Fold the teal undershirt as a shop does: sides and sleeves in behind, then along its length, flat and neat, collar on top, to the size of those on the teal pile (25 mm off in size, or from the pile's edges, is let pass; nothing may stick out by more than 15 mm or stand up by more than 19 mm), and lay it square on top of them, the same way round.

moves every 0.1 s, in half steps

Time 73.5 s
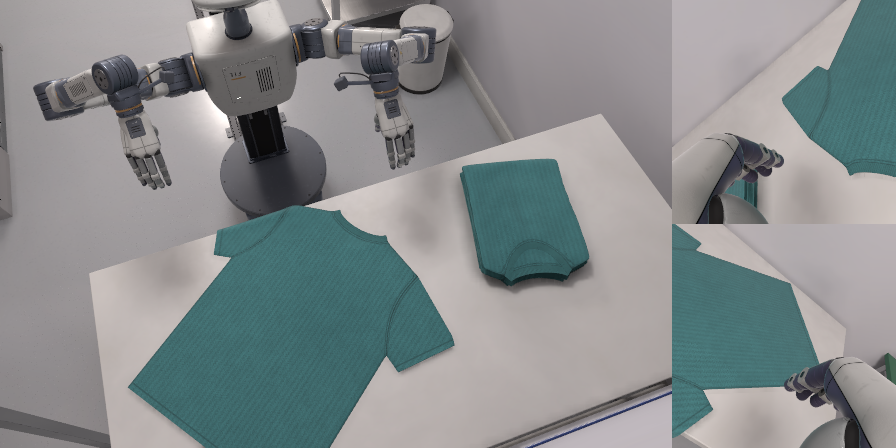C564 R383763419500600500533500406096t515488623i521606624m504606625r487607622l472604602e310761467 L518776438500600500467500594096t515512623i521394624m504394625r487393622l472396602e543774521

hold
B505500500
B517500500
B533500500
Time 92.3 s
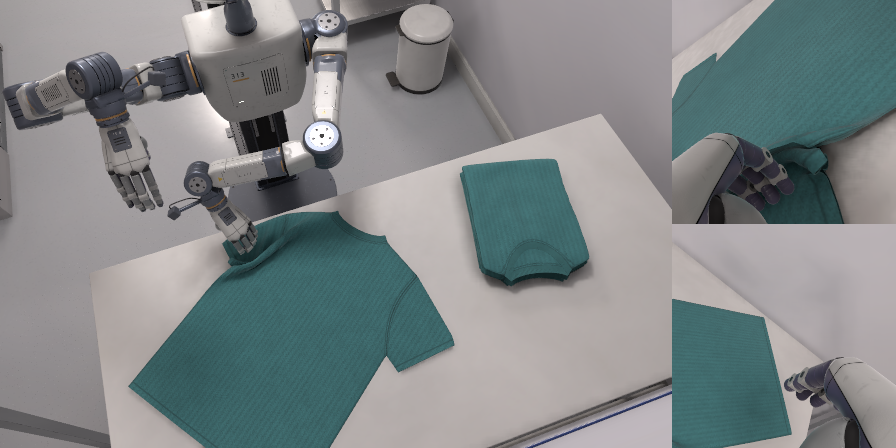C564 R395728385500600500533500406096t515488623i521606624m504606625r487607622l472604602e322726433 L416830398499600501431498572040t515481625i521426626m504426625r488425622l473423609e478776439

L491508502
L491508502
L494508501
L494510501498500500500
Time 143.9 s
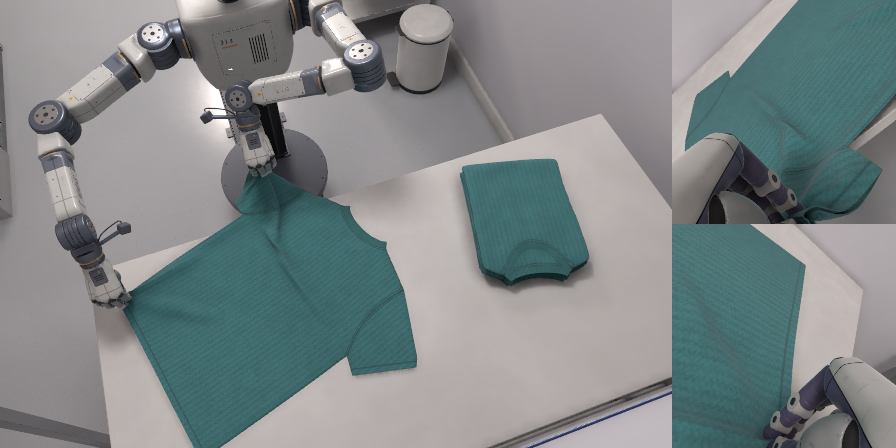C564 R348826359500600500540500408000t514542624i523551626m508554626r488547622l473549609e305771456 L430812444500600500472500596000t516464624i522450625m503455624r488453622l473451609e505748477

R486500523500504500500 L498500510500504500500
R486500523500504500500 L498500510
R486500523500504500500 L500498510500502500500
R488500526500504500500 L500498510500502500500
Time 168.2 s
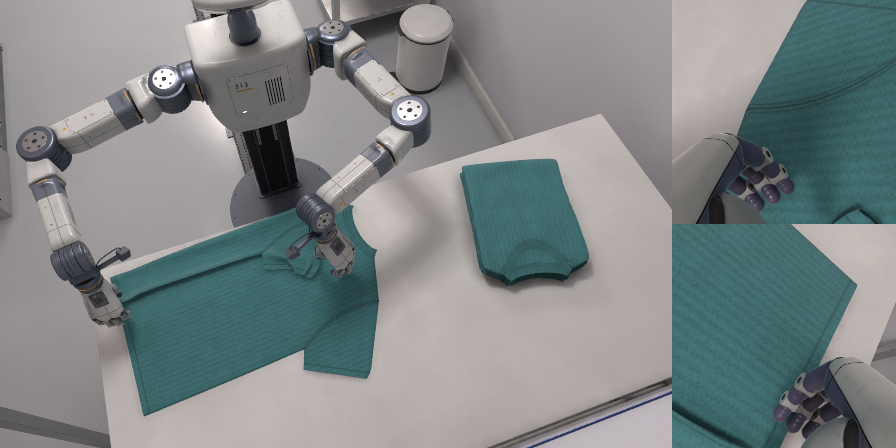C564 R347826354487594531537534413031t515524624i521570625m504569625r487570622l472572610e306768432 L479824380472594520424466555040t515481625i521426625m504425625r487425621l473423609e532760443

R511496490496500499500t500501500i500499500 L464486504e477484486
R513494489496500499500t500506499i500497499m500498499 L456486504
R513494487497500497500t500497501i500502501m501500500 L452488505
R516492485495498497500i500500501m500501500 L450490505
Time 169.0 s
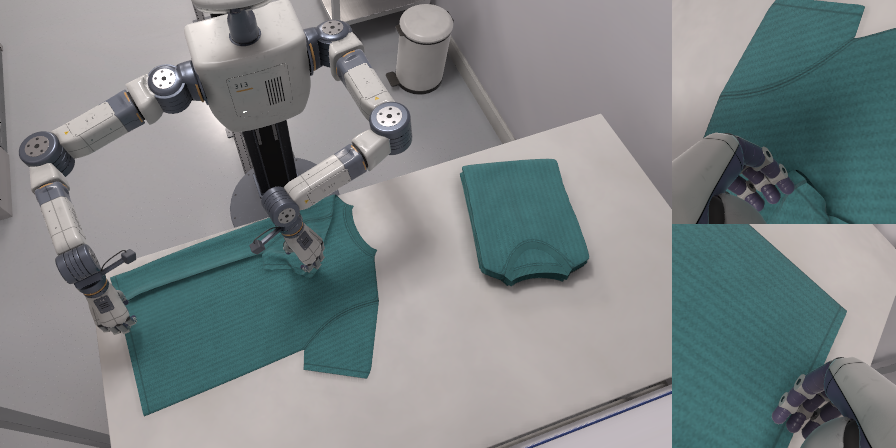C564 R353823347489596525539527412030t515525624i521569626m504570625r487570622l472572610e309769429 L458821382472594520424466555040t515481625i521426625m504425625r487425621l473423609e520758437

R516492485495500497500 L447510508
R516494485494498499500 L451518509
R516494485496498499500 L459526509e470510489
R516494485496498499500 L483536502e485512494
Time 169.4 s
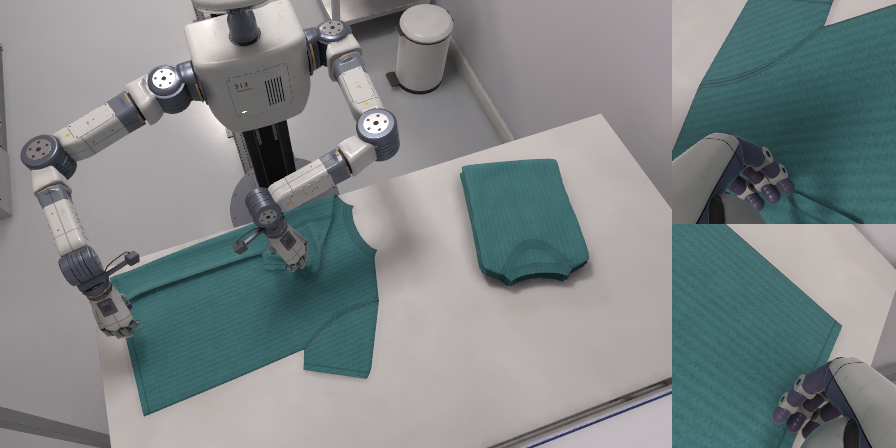C564 R357822344490597522540524412030t515525624i521569626m504570625r487570622l472572610e310769427 L448825384473594520424466555040t515481625i521426625m504425625r487425621l473423609e512760434

R516494485495500497500 L509538498
R516492485495500497500 L530528495
R516492485494500499500 L542516496
R516492485494498499500 L548506495
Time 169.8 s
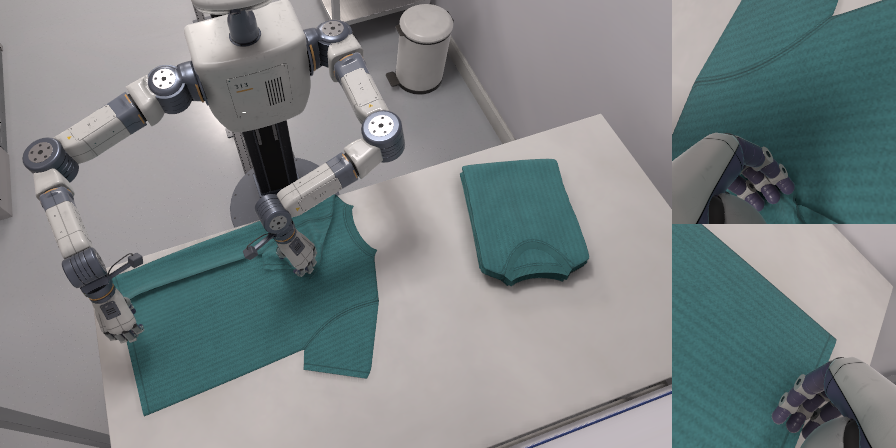C564 R360820341492598518541519411030t515525624i521569626m504570625r487570622l472572610e312770425 L455830383472594520424466555040t515481625i521426625m504425625r487425621l473423609e515762435

R516494485497498497500 L552502496
R516494485497498497500 L552500496
R516494485494500499500 L553500494
R513492487494500499500 L553496494498502500500e533492516
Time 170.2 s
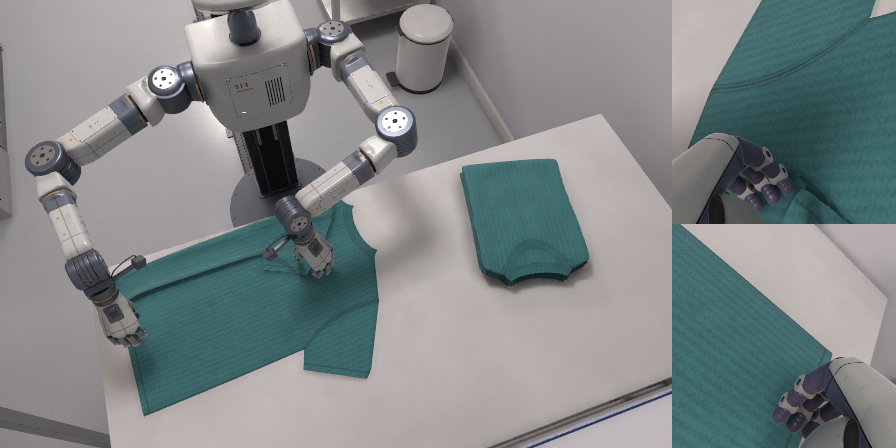C564 R364819338493599514542516411030t515525624i521569626m504570625r487570622l472572610e314770423 L467830382472594520424466555040t515481625i521426625m504425625r487425621l473423609e523763438

R515492487495498497500 L549490493499506498500e527486515
R516494485 L545480492499508496500e527480517
R514496485496500499500 L541472491497510495500
R514492485494500499500 L536468486495514495500
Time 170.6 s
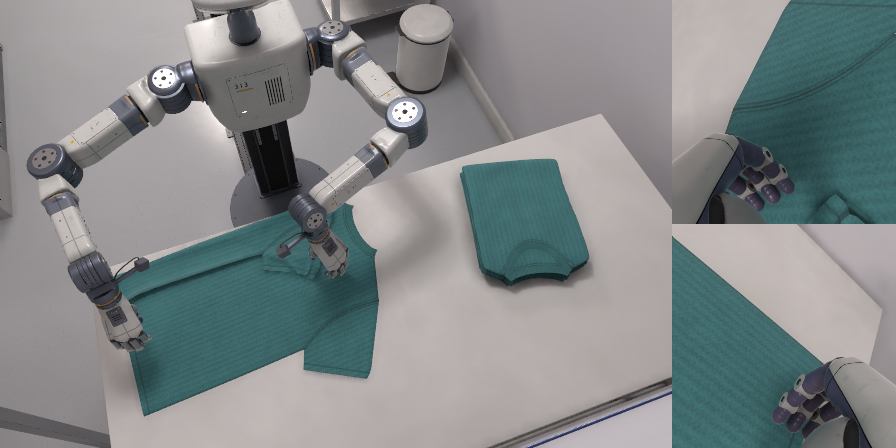C564 R367817334495599511543512410030t515525624i521569626m504570625r487570622l472572610e315770421 L476826380476595520427469561040t515481625i521426625m504425625r487425621l473423609e529759442

R515494487495498497500 L531474483493514494500
R516494485495498497500 L528474478493514494500
R516496485 L526478475493514494500
R516494485496500499500 L527478473491514494500
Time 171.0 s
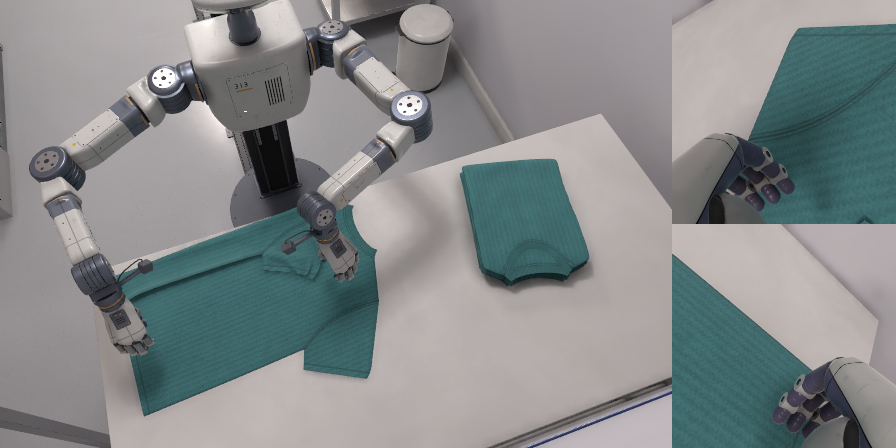C564 R370816331496600508544509411030t515525624i521569626m504570625r487570622l472572610e317770419 L483821375482597517433476570040t515481625i521426625m504425625r487425621l473423609e532756444

R516492485495500497500 L525478471491514494500
R516492485495498497500 L526478469492514492500
R514494485494498499500 L524480467492514492500
R514494485494500499500 L521484464491514494500
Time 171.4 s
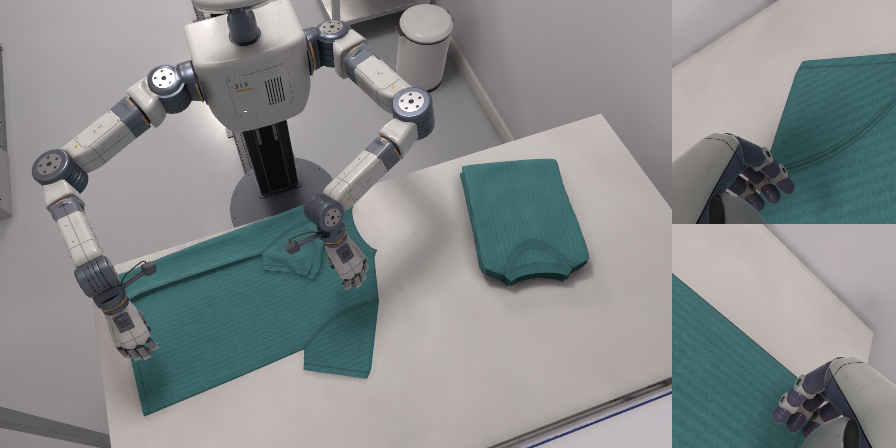C564 R373815328498600504545505411030t515525624i521569626m504570625r487570622l472572610e319771417 L488817369489598513439483577040t515481625i521426625m504425625r487425621l473423609e533754445

R516494485497500497500 L522484460491514494500
R515494487497498497500 L517484463493512494500e494490499
R511496488496498499500 L514486466493510494500e491488496
R508496492496500499500 L510490474495508497500
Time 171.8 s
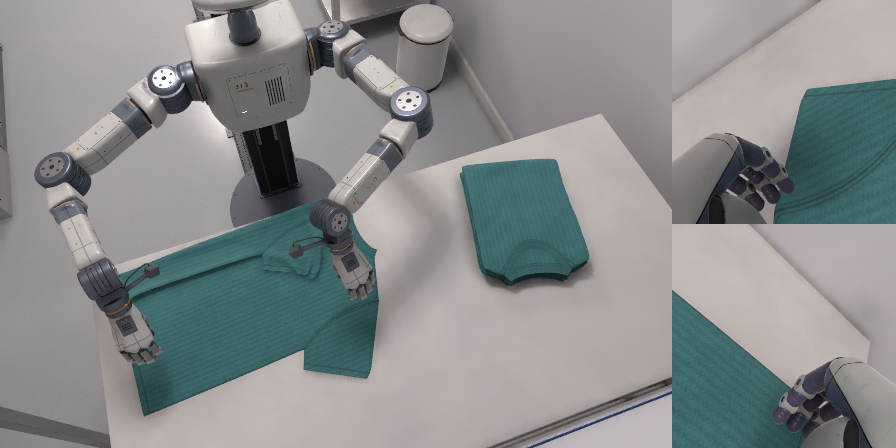C564 R377813325499600501545501411030t515525624i521569626m504570625r487570622l472572610e321771415 L492813360495599508447490584040t515481625i521426625m504425625r487425621l473423609e532753444

R505498495 L507494481497506497500
L504498491
R502500499
R500500500
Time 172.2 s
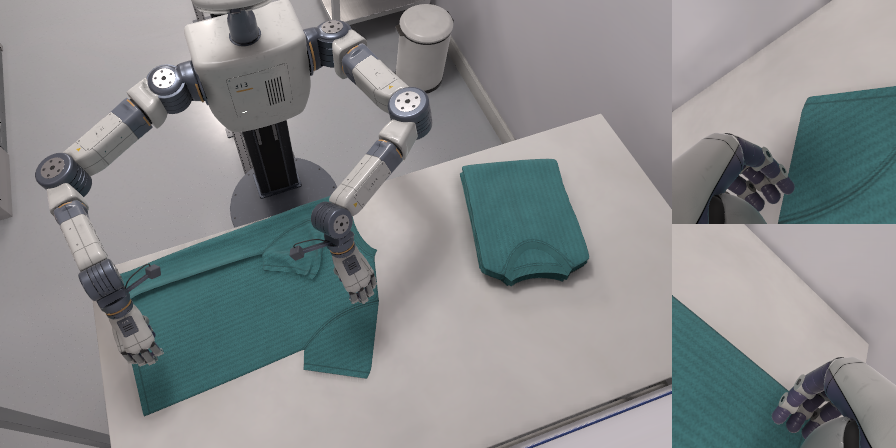C564 R377813324500600501545501411030t515525624i521569626m504570625r487570622l472572610e322771414 L493813358496600508448491585040t515481625i521426625m504425625r487425621l473423609e531753443

hold
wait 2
B504500500
B514500500
B523500500
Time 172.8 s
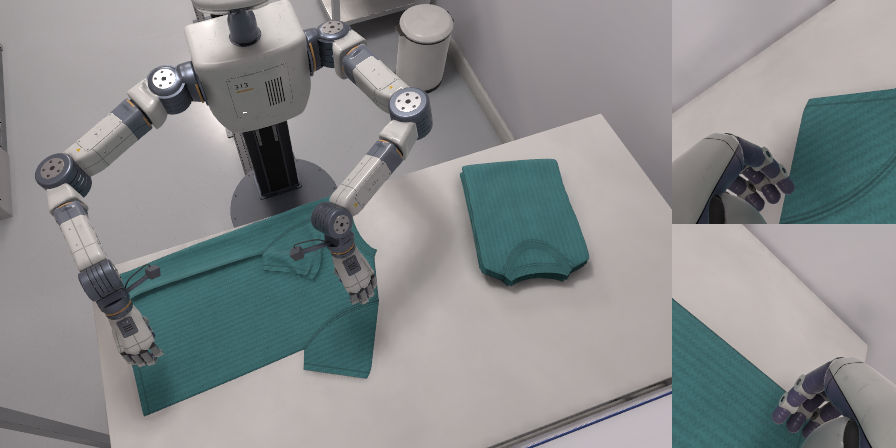C564 R378813323500600500545500411030t515525624i521569626m504570625r487570622l472572610e322771412 L494812357496600507448492585040t515481625i521426625m504425625r487425621l473423609e532753441

B521500500
B510500498
B501500487
B498500471
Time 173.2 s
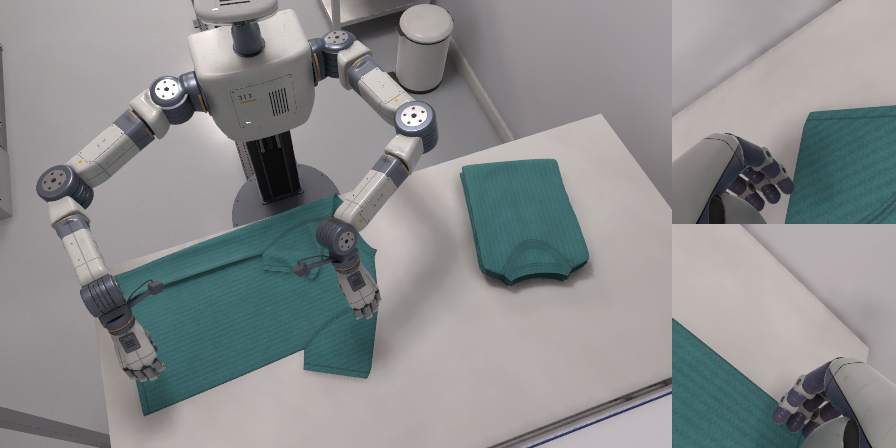C564 R378814317499600501544501410030t515525624i521569626m504570625r487570622l472572610e323771408 L494813349495600508449491586040t515481625i521426625m504425625r487425621l473423609e533753434

B499500457
B500500454
B500500464
B500500482
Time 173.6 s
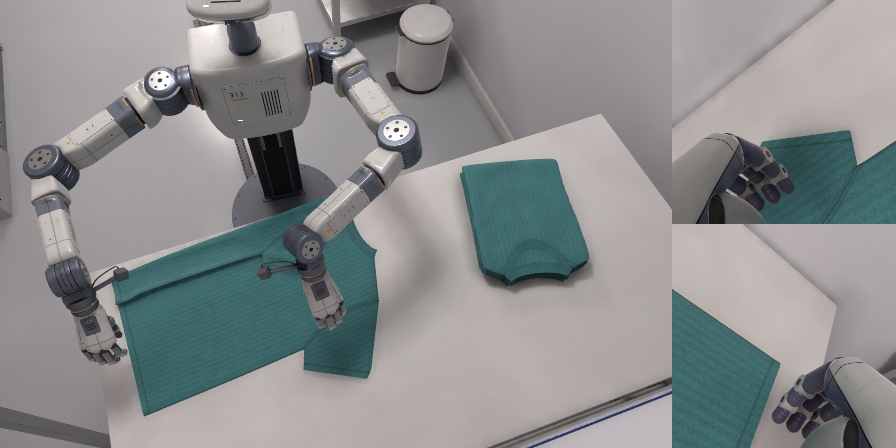C564 R356814324500600501534501406030t515525624i521569626m504570625r487570622l472572610e312771422 L475813343497600508459491591040t515481625i521426625m504425625r487425621l473423609e523753423

hold
hold
hold
hold
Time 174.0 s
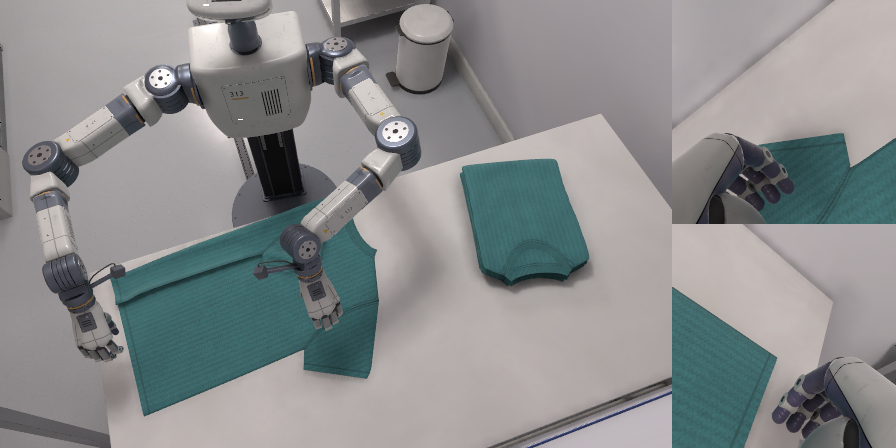C564 R354813326500600501532501405030t515525624i521569626m504570625r487570622l472572610e311771423 L473813343497600508461491591040t515481625i521426625m504425625r487425621l473423609e523753422

hold
hold
hold
hold
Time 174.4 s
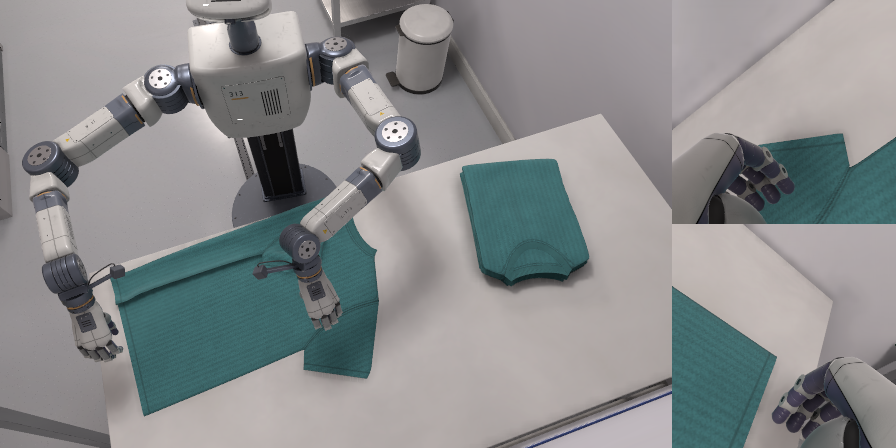C564 R353813326500600501532501405030t515525624i521569626m504570625r487570622l472572610e311771423 L473813343497600508461491591040t515481625i521426625m504425625r487425621l473423609e523753422

hold
R504500493 L508500494t500495500i500505500m500505500r500504500l500504500
R512500484500502500500 L516500485498502500500r500505500
R521502472 L526504477t500497500i500501500m499500500l500504500
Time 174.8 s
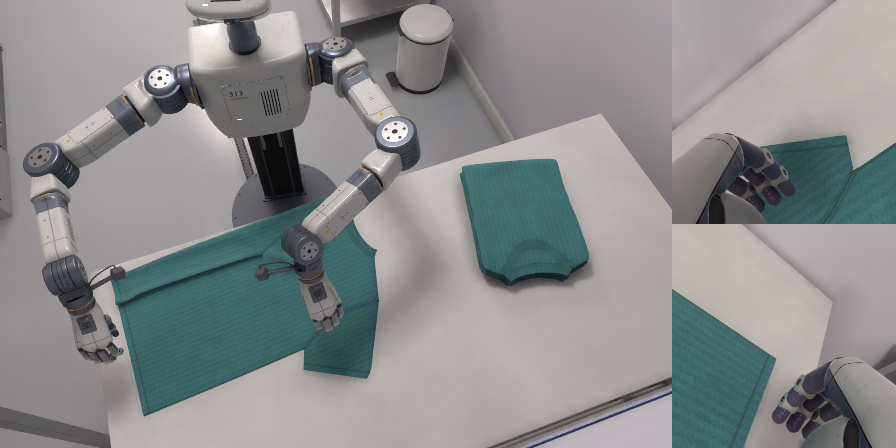C564 R354813324500600501532501405030t515525624i521569626m504570625r487570622l472572610e312771421 L474813341497600508461492592033t515477625i521429626m504429625r487428621l473426609e523753422

R525506463500504500500 L534506471496502499500t500492498i500503499m500501499
R527508457498504500500 L539508464496502499500t500499500i500501500m500501500
R530512454498504500500 L542512461496504499500
R529516455498504500500 L540518462494504499500
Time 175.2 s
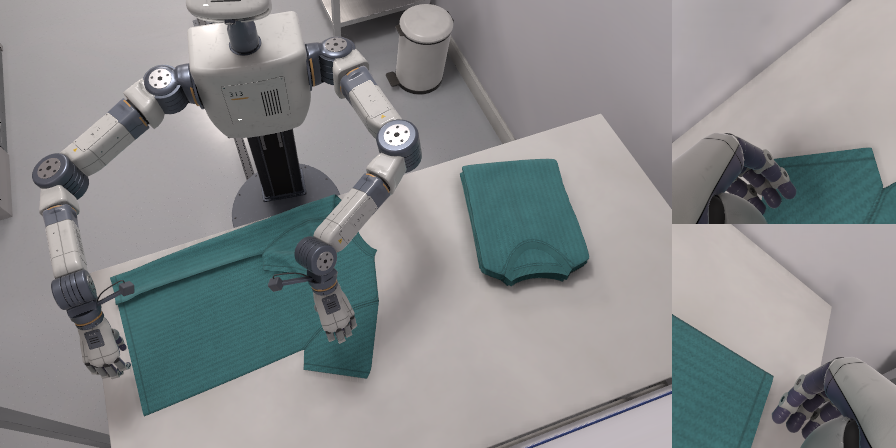C564 R360815316501600500529500404030t515525624i521569626m504570625r487570622l472572610e320773414 L483814334498600506463494593029t515474624i521431625m504430625r487430621l473428609e524756422

R527518457498504501500 L540520462495504497500
R524520458498504501500 L535522465495502497500
R524524458498506500500 L531524466494502499500
R521526462 L529526466494504499500e489514493
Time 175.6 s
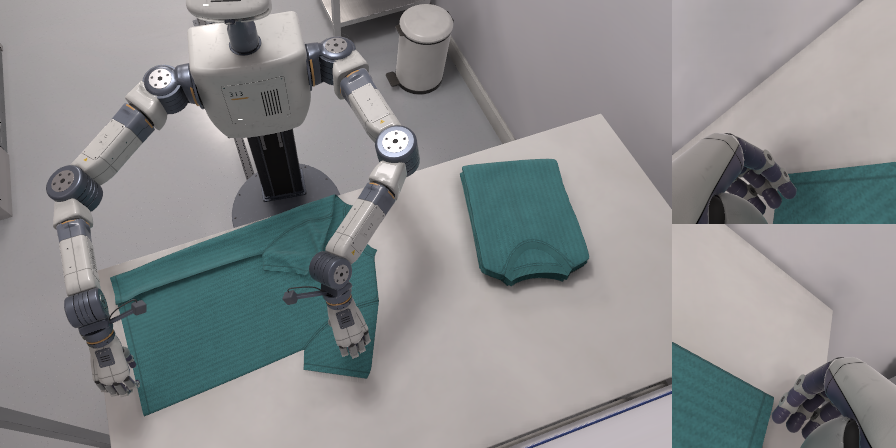C564 R366819306501600499526499403030t515525624i521569626m504570625r487570622l472572610e330775407 L490819326499600502465498594030t515475625i521431625m504430625r487430621l473428609e523761421

R519526463498504500500 L528528468496504499500
R518528465498504501500 L524528469496502499500
R516530467500504502500 L521532470496502499500
R513532472 L519534474
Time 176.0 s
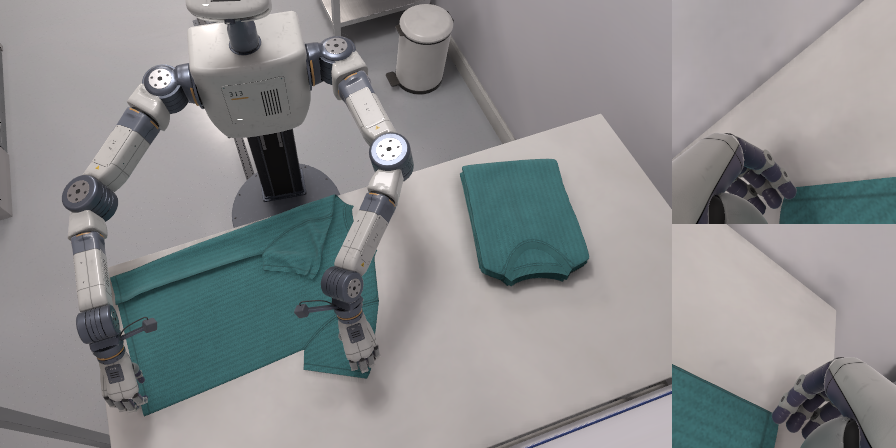C564 R370825300500600499523499403030t515525624i521569626m504570625r487570622l472572610e340777401 L495825320500600500467500594030t515475625i521431625m504430625r487430621l473428609e519765420

R511534478 L515534479
R508530485498500500500 L510528486
R504522491 L504520491
R501510494 L501510496
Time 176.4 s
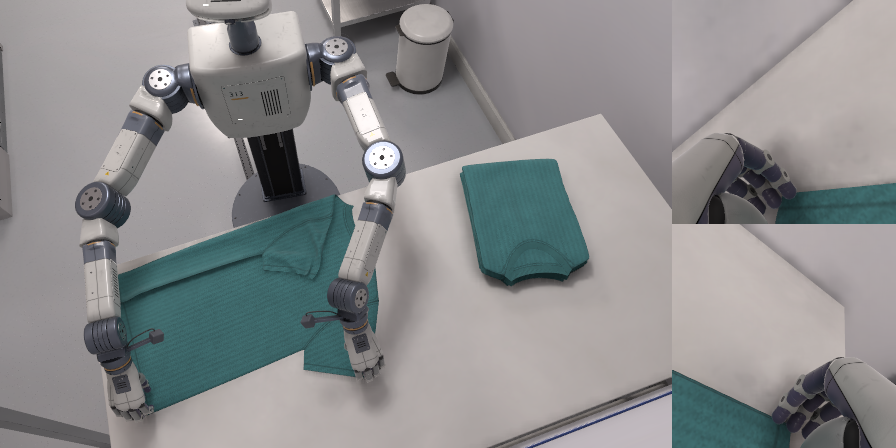C564 R372832295500600499523499403030t515525624i521569626m504570625r487570622l472572610e346779399 L498832316500600499467501595030t515475625i521431625m504430625r487430621l473428609e515770418

hold
L500500500
hold
hold
R500504500 L500504500
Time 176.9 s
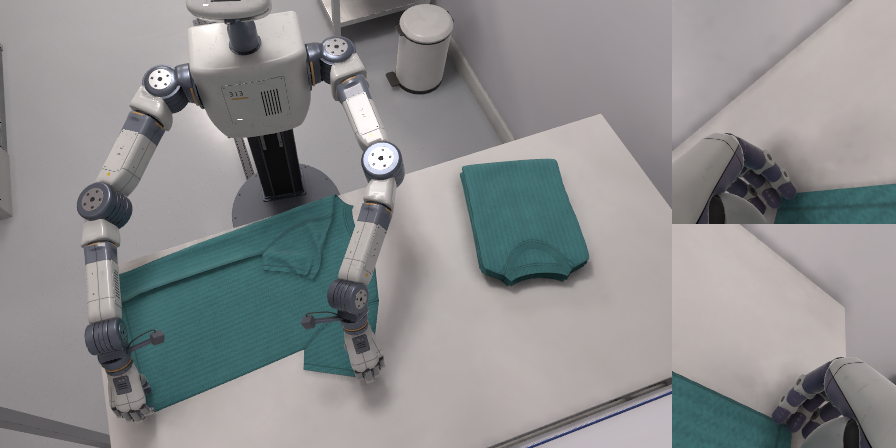C564 R372832295500600499523498403030t515525624i521569626m504570625r487570622l472572610e346780399 L498832316500600499467501595030t515475625i521431625m504430625r487430621l473428609e515770418

R500508500 L500508500
R500510500 L500510500
R500508500 L500510500
R500508500 L500510500
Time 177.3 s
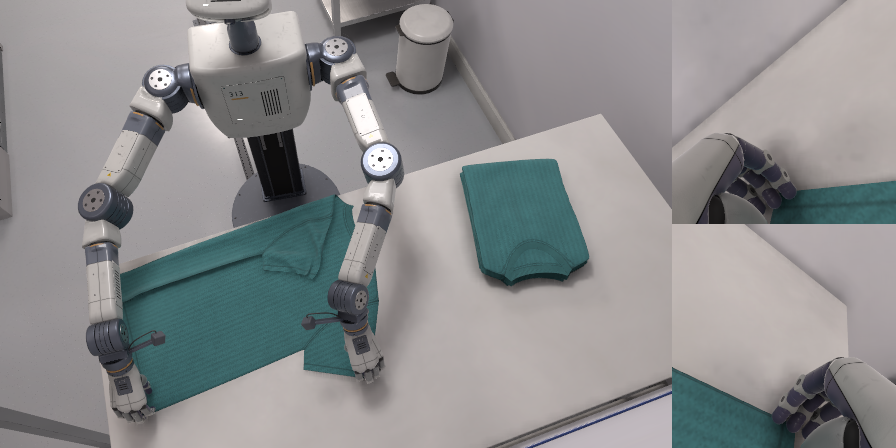C564 R372834295500600499523498403030t515525624i521569626m504570625r487570622l472572610e347780399 L498834316500600499467501595030t515475625i521431625m504430625r487430621l473428609e515771418

R500510500 L500508500
hold
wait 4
Rt499499500
R500502500 L500502500
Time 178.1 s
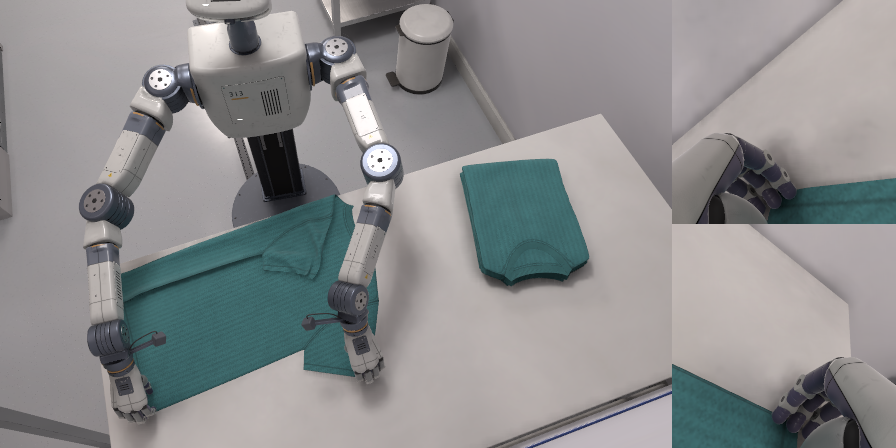C564 R372835295500600499523498403030t515524624i521569626m504570625r487570622l472572610e347781399 L498835316500600499467501595030t515475625i521431625m504430625r487430621l473428609e514772418

R500504500 L500506500
R500508500 L500508500
R500508500t500500501 L500508500
R500508500 L500510498
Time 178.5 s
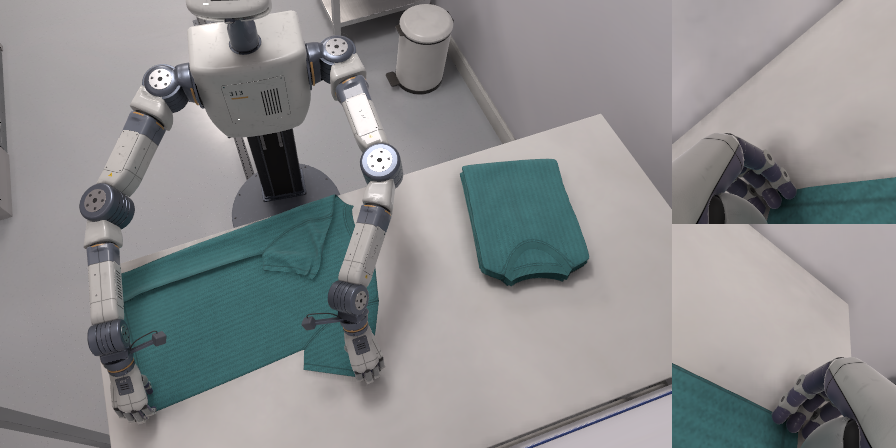C564 R372835295500600498523498403030t515525624i521569626m504570625r487570622l472572610e347781399 L498835316500600499467501595030t515475625i521431625m504430625r487430621l473428609e514772418

Rt500499501
R499510498 Li499500500
hold
Rt500498500
hold
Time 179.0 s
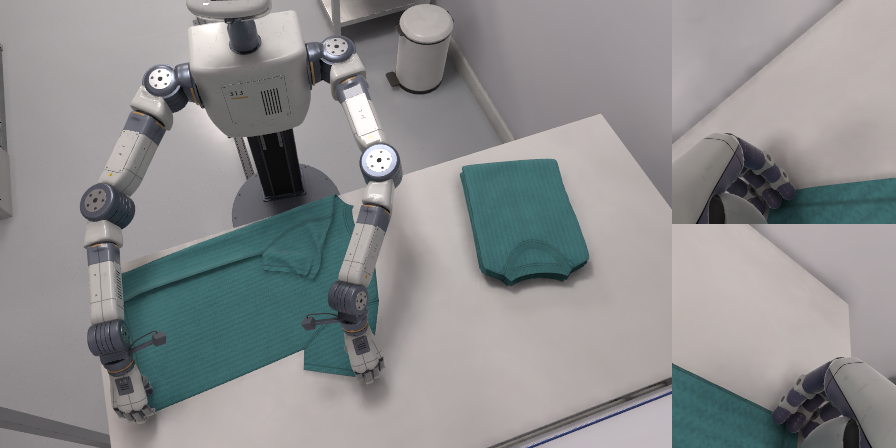C564 R372835295500600498523498403030t515525625i521569626m504570625r487570622l472572610e348781399 L498835316500600499467501595030t515475625i520431625m504430625r487430621l473428609e514772418

R500510500t500506500i500494500m500495500r500494500l500495500 L500510500t500495500i500505500m500505500r500505500l500505500
R500510502t500505500 L500510502
R497510503t500505500i500493500r500494500l500494500 L499510504t501494500i501505500m500505500r500505500l500505500
R497512503t500506499i500493499m500495500r500494500l500494500 L499510504t501494500i501505500m500505500r500505500l500505500
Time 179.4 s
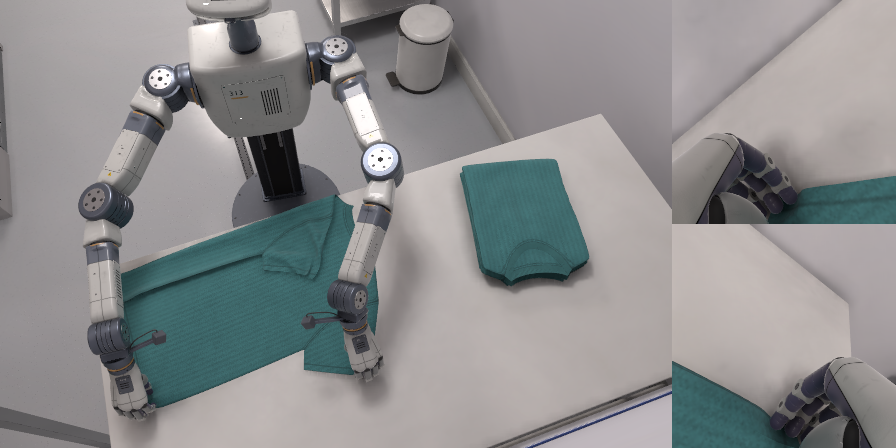C564 R372835296500600498523498403019t515529625i521562626m504565625r487564622l472566610e347781399 L498835317500600499467501595020t515471625i521436625m504436625r487436621l472433609e515772418

R497512503t500505500i500493500r500494500l500494500 L499510504i500505500m500505500r500505500l500505500
R497510503i500494500m500495500r500494499l501494500 L499512504t500494500i500505500m500505500r500505500l500505500
R495510503t500504500i500495500m500495500r500494499l501494500 L499512504t500494500i500506500m500505500r500505500l500506500
R497512503t500505500i500493499m500495500r500494500l500494500 L499512504t500494500i500505500m500505500r500505500l500506500
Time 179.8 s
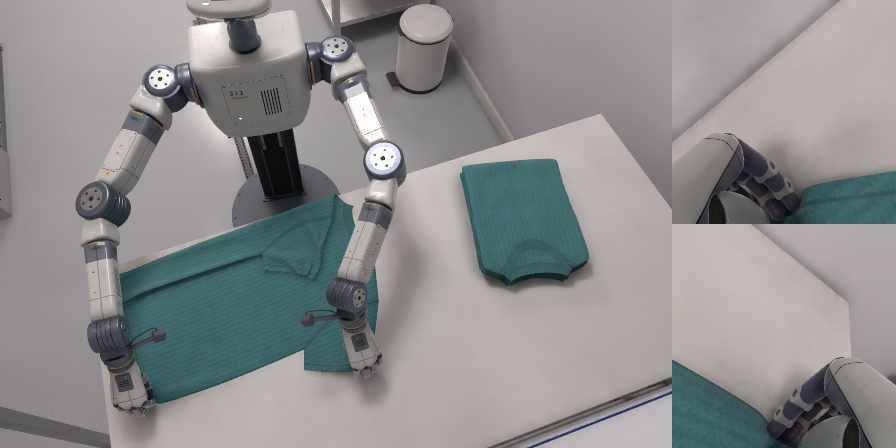C564 R371835297500600498523498403007t515535624i521555626m504558625r487556621l473558610e344781400 L498835318500600498467502595008t515465625i521443626m504442625r487442621l472441609e516772419

R497512503i500494499m500495500l500494500 L499512504t500494500i500506500m500505500r500505500l500506500
R497512503t500504500i500494499m500495500r500495500l500494500 L499512504t500493500i500506500m500505500r500505500l500506500
Rt500505500i500494499m500495500r500494500l500494499 L500512502t500493500i500506500m500505500r500505500l500506500
Rt500505500i500498500m500495500 Lt500492499i500507498m500505500r500505500l501506500
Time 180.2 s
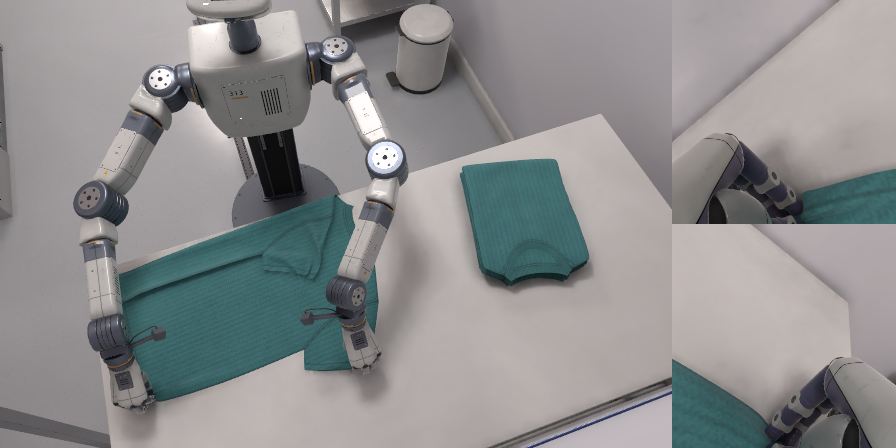C564 R371835298501600498523498403001t515538625i521553626m504554626r487549622l472550609e343782401 L497835319500600498467502595000t515461626i521447626m504447626r487448622l472448610e517771419

Rt500503500m500494500 L500512500m500506500r500505500
Rt500501499m500494499 Lt501494498i499505498m500501499r500504500
Rt500511496i499491497m500497498r500499500 Lt502479493i498512496m501504497
Rt502527490i498483494m501494496 Lt505464484i497519492m501508495
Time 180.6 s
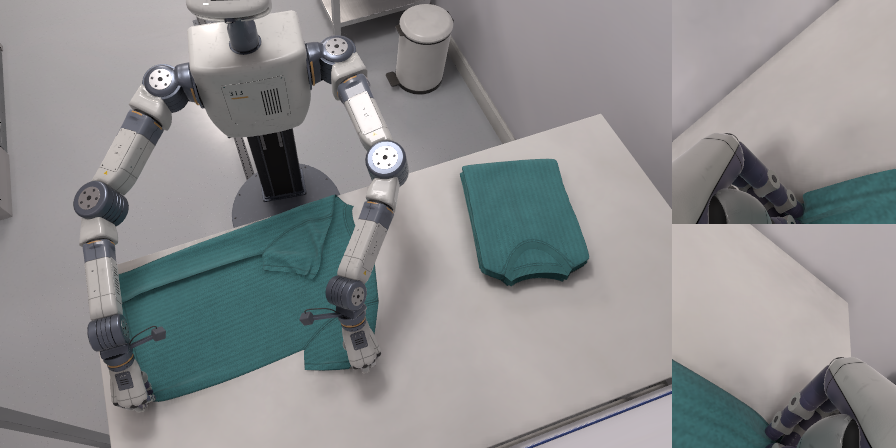C564 R371835298501600498523498403000t515537625i521552626m503551626r487547622l472549609e343782401 L497835319500600499467501595000t514461626i521449626m504450625r487453622l473451610e517771419

R496512501t505540480i497477489m501491494 Lt507455476i497524488m501511494
Rt506542477i498475488m501489494
Rt506541477
R499512498
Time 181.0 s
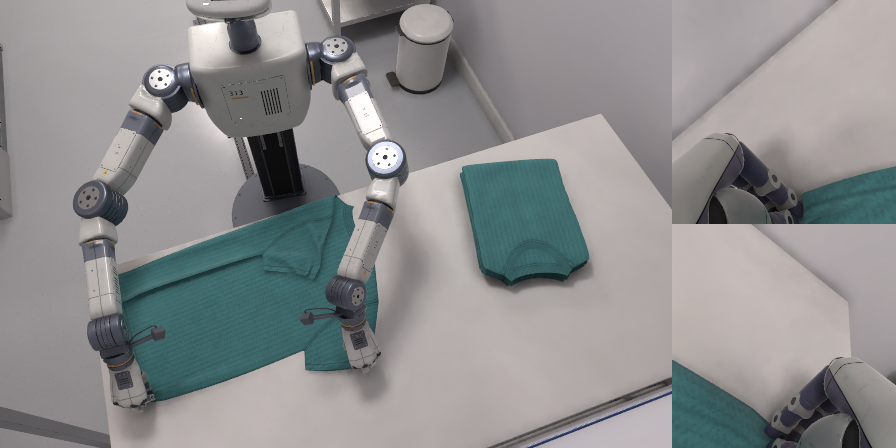C564 R371835298501600498523498403000t515540625i522553626m501551626r487547622l472549609e343782401 L497835319500600499467501595000t512457625i522449626m504450625r487453622l473451610e518771419

hold
hold
R498508500500500500500 L500504500500500500500
R498506500498500500500 L500498500499500498500
R498502501496500499500 L500486502495500497500t508466480
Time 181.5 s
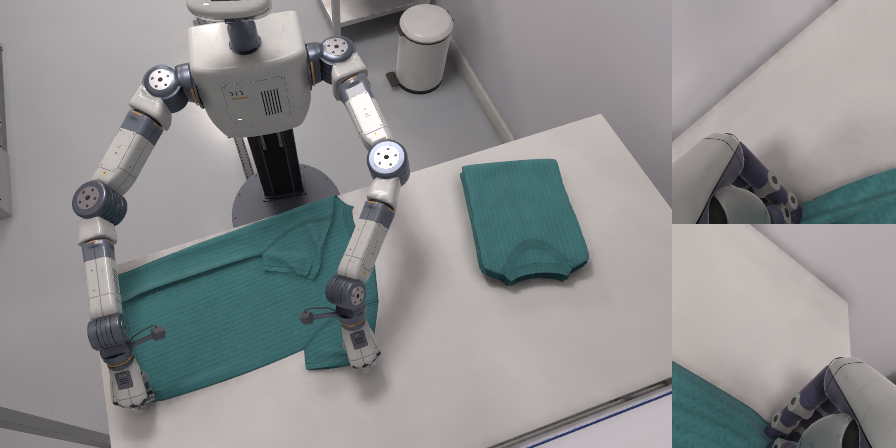C564 R371835298501600497523497403000t514540625i522553626m501551626r487547622l472549609e342782401 L497835319501600498467502595000t513448622i521455624m504449625r487453622l473451610e518771419

R497496503495500497500 L499472506492500498500
R495490505491500496500i496474487 L495464511490500498500
R494486507489500495500m504488494 L495462513491500496500
R496482509489500495500i496474487 L493462513491500496500
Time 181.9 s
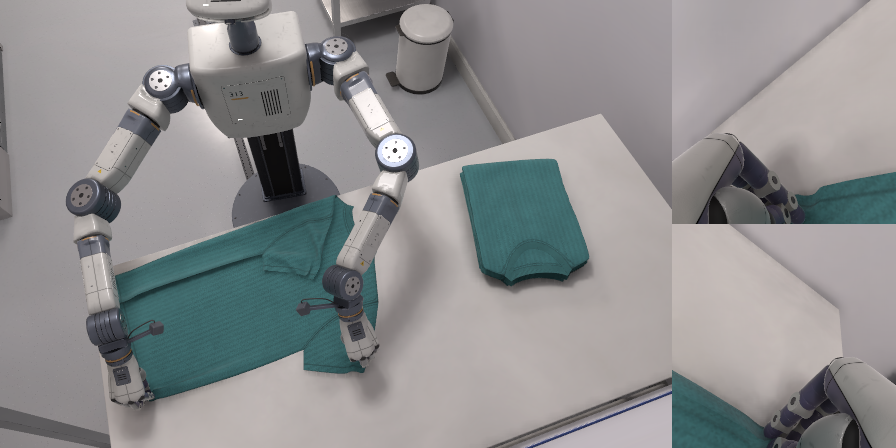C564 R370833299503600491523491403000t514541624i523553626m503552626r487547622l472549609e336782404 L497828321503600491468509594000t513448622i521455624m503449625r487453622l473451610e524766422

R496482507491500496500 L495462513491500496500
R498486508491500496500 L494466515491500496500
R496488507493500496500 L495470513493500496500t502509502i500495502m500501500r500496500l500496500e516478510
R498490508495500497500 L493478511494500499500t501509502i501495502e511482507
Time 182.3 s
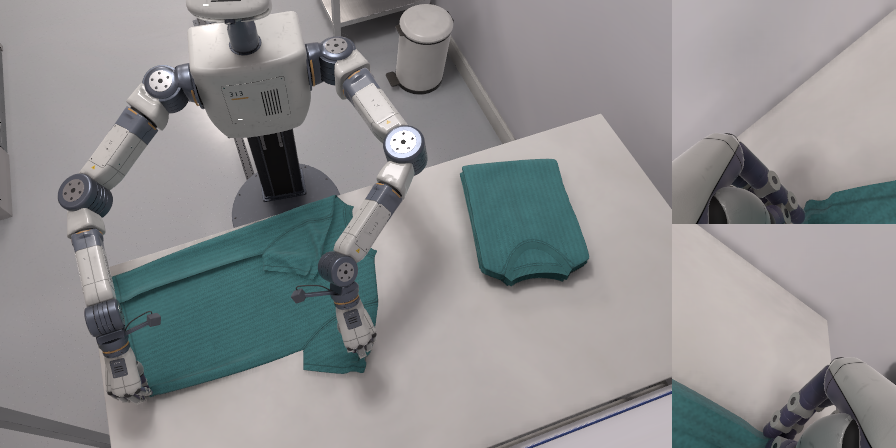C564 R370830300506599485522484404000t515541624i523552626m508552626r487547622l472549609e331783408 L495820323507599484468517593000t513449622i521454624m503448626r487452622l473450609e528762424

R497494503497500497500 L496486507496500499500m500500501e509488506
R500498502498500500500 L499494504t501505500i502497501m500501500
Lt500506500i502496501m500500501
hold
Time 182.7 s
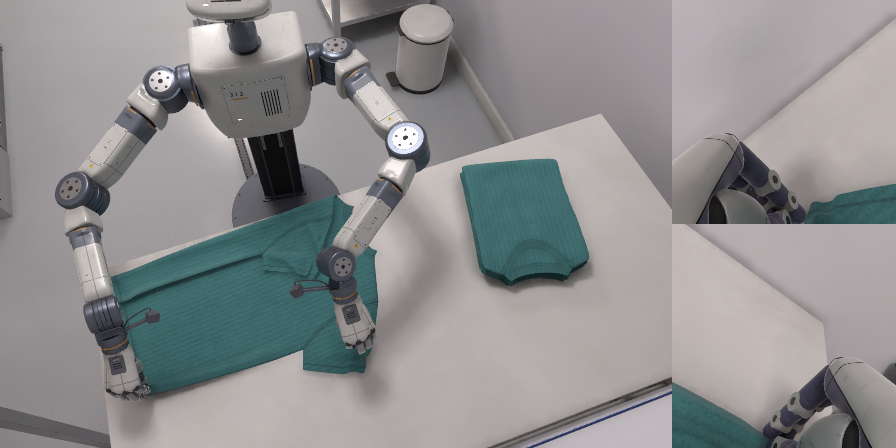C564 R370829301507598483522482404000t515541624i523552626m508552626r487547622l472549609e329783409 L495818324507598483468519593000t513451621i522454624m503449626r487449622l473447610e529760425

R498500500 Lt499502500i502496501m499500500
Li502495502
Lt499502500
Li502495502
hold
Lt498505501i502494502m500497501r500498500l499498500
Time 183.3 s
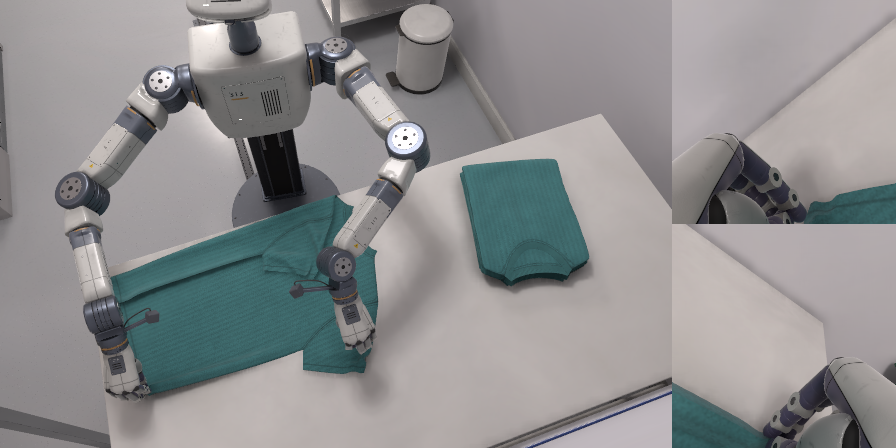C564 R370829301507598483522482404000t515541624i523552626m508552626r487547622l472549609e329783409 L495818324507598483468519593000t512452620i523454624m502449625r487449622l473447610e529760425

L500502498502500500500t498516502i503486504m500489502r499489501l499493500
L499504496504500501500t498526502i502477504m499479502r500479501l499485501
L499506494508500502500t500526501i500478501m499477501r501483500l500481500
L500508492507500504500t501516501i499485500m501487499r501491499l500487500
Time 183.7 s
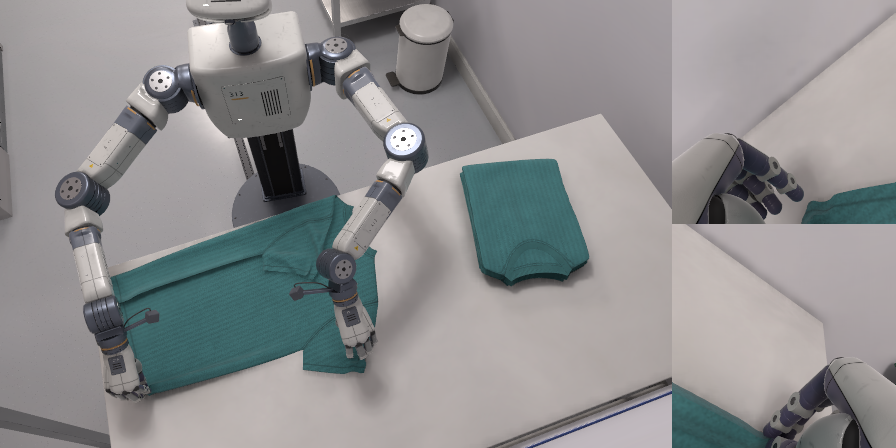C564 R370829301507598483522482404000t515541624i523552626m508552626r487547622l472549609e329783409 L495819324506599486468515594029t511475622i526432628m501430628r487431622l472433610e528761424

L502512490509500504500t502507501i498492499m501494499r501495499l501492499
L500514492509500504500i498498499m502499499r500496500l501495499
L500516492509500504500i498500498m501500499
L502518492509500504500t501500501i498500499l500498500
